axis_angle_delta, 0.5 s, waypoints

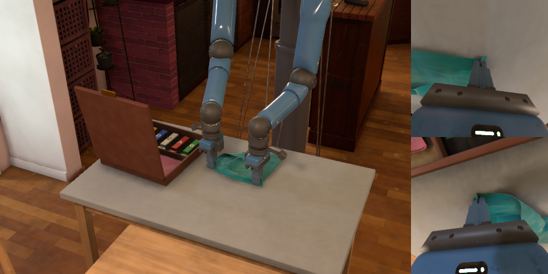R 485 83 794, 0 0 -100, -98 -19 0, 3. L 448 275 794, 0 0 -100, 98 19 0, 3. Base. Camera 1605 1211 1875, -60 -62 -52, -71 70 -2

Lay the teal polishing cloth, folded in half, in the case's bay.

right position: 6.8 1.6 18.5; rotation: 0.24 -0.93 0.28 19.1; gripper: 0.6
left position: 4.7 1.6 18.6; rotation: 0.24 -0.91 0.32 19.1; gripper: 0.6
base: 0.0 0.0 0.0
